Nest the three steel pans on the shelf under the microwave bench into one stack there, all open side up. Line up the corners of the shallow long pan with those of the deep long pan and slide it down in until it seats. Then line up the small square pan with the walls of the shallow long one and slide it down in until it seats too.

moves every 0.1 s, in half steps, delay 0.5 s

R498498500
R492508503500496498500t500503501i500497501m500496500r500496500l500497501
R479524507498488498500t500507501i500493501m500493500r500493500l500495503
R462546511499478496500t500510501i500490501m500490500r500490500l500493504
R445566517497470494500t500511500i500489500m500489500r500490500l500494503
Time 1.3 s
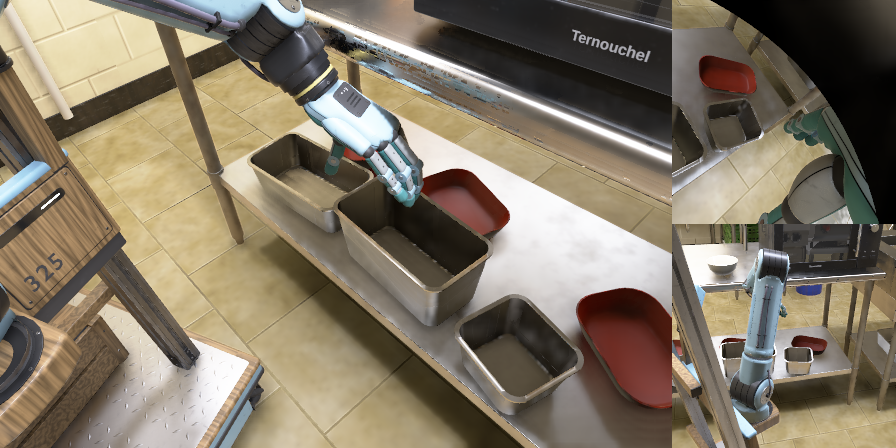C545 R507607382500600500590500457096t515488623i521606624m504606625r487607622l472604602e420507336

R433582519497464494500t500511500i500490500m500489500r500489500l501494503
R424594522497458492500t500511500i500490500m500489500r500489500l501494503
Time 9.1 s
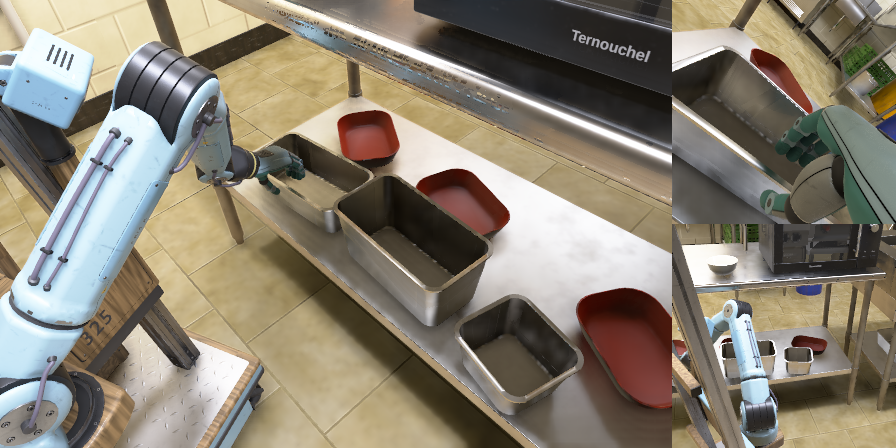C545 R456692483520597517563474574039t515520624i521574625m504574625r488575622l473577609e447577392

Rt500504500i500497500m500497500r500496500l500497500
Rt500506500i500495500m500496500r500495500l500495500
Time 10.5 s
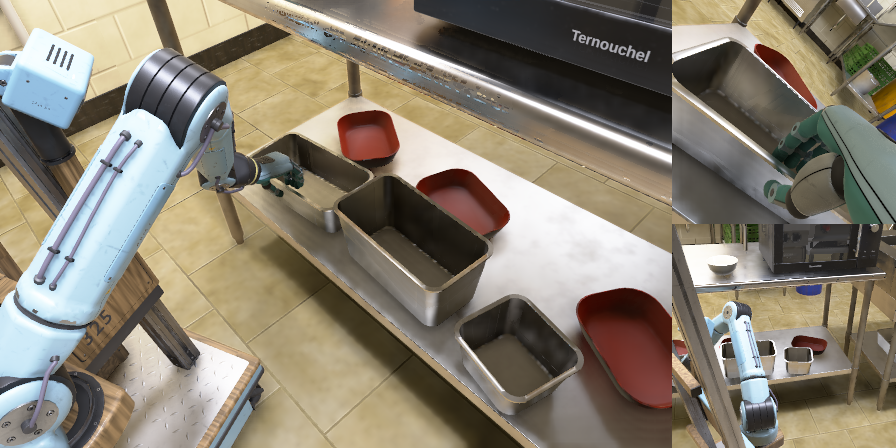C545 R456694483520597517563474574017t515531625i521562625m504564625r488562622l472564609e448579393

Rt500505500i500500499m500496501l501495500
Rt500501500i500501499m500495500
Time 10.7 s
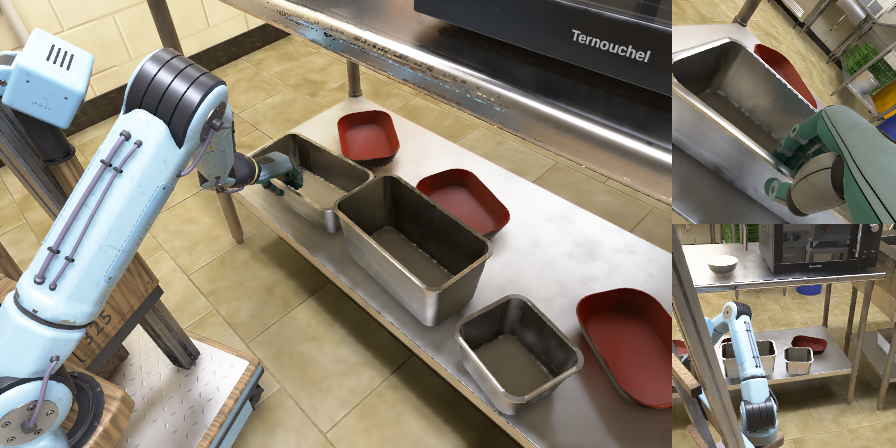C545 R456694483520597517563474574012t515534625i521559626m504562625r488559622l472561609e448579393

Rt500500499m500494499r500499499
Rt501516494i499489497m500497498r500497498l500497500
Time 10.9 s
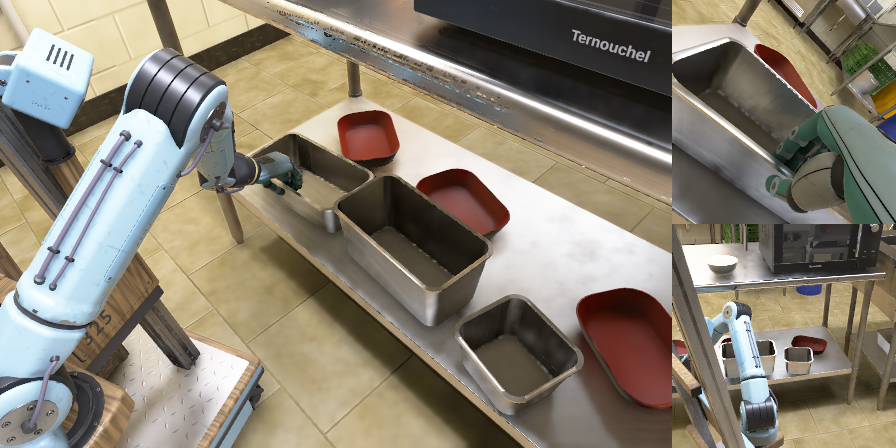C545 R456694483520597517563474574007t516537625i521556626m504560625r488556622l472558609e448579393

Rt503530486i499482493m500495496r501495498
Rt506540478i498477490m501492495r501495498
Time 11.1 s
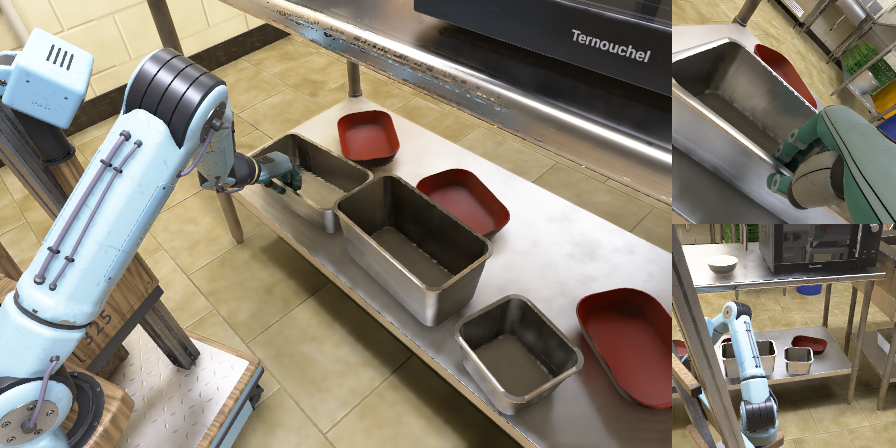C545 R456694483520597517563474573002t515538625i521554626m504557626r487553622l472555609e448579393

Rl501498499
Rt505538479r501494497l500498499
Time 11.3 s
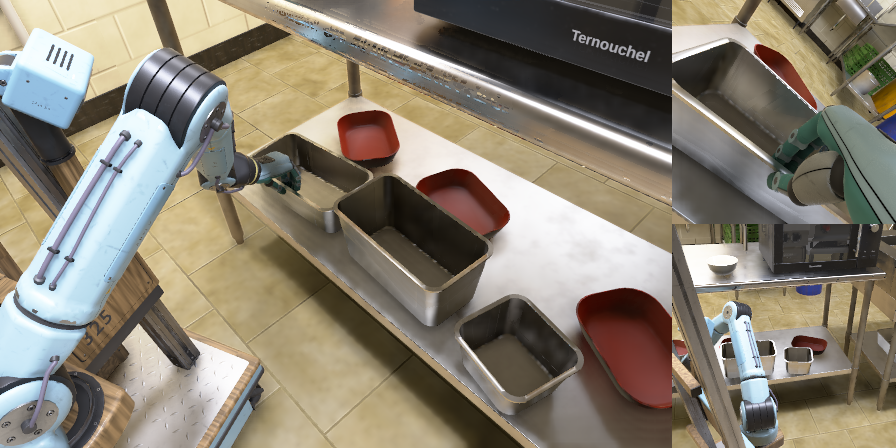C545 R456694483520597517563474574001t515539625i521556625m504554626r487552622l473553609e448579393

R500494500502500498500t504537479i497477489
R500490500503500496500
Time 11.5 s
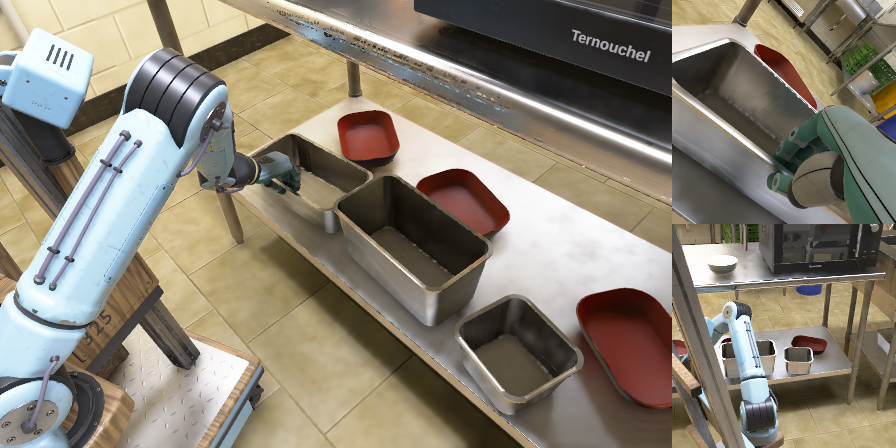C545 R456694483520597517563474574000t515540624i521554625m504553625r487552622l473552609e448579393

R498486498507496493500
R498480498510494487500
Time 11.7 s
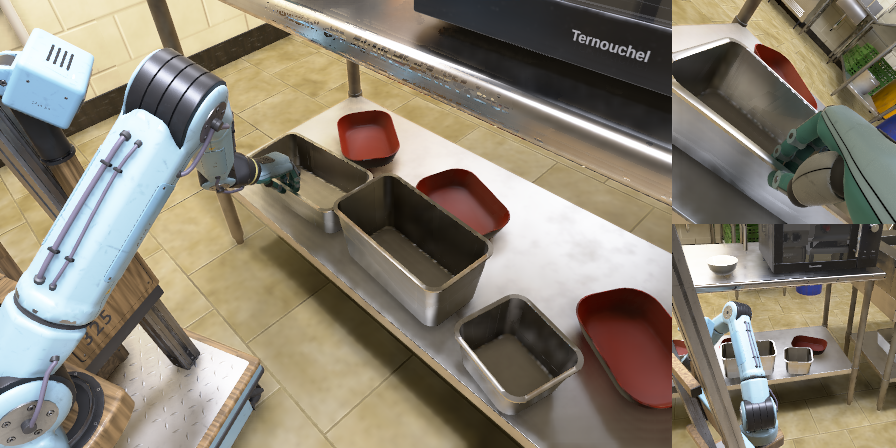C545 R456694483520597517563474574000t516541624i523553626m504553624r488552622l473551610e448579393

R497478496517490480500i498475488r501496498l501499500
R497474496522486475500
